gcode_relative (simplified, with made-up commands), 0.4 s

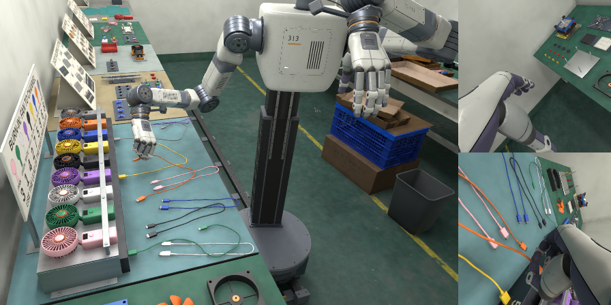R 269 -555 104, 24 -34 -91, 79 61 -2, 0, tips 18 39 106, 19 51 108, 7 45 64, -10 43 57, -22 41 52. L 607 -15 497, 0 0 -100, -100 0 0, 96, tips 15 12 123, 21 -106 124, 4 -106 125, -13 -107 122, -28 -104 102. Base. Camera 1285 -321 791, -84 6 -54, 4 100 5

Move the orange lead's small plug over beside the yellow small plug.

T1 G91 G1 X-92.9 Y-12.2 Z10.6 A-1.1 B1.4 C-6.5 S0.0
T1 M100 (thumb) 1.1 4.0 -2.0
T1 M100 (index) 1.4 -3.2 -2.8
T1 M100 (little) -0.8 1.5 -1.2
